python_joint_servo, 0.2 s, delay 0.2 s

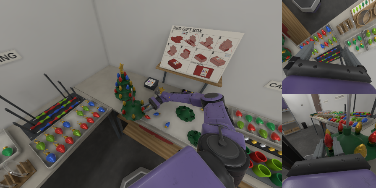R joints 67 63 76 74 25 -90 81, 478 -251 114, -3 99 -14, 100 3 0, 28. L joints 168 44 16 89 -10 -110 34, 475 401 424, 0 0 -100, 21 98 0, 94. Torso joints 753. Base. Head -28 46. Camera 122 -38 710, 61 -33 -72, -47 -88 0
right.servo_j([1.173, 1.096, 1.327, 1.299, 0.440, -1.569, 1.420])
right.gripper.move(0.028)
left.servo_j([2.930, 0.769, 0.279, 1.548, -0.169, -1.916, 0.592])
left.gripper.move(0.094)
torso.move(0.753)
base.move(0.000, 0.000, 0.000)
head.move(-0.487, 0.803)

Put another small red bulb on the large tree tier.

right.servo_j([1.148, 1.092, 1.353, 1.292, 0.436, -1.570, 1.425])
right.gripper.move(0.023)
left.servo_j([2.930, 0.767, 0.280, 1.545, -0.165, -1.919, 0.593])
torso.move(0.751)
head.move(-0.487, 0.800)
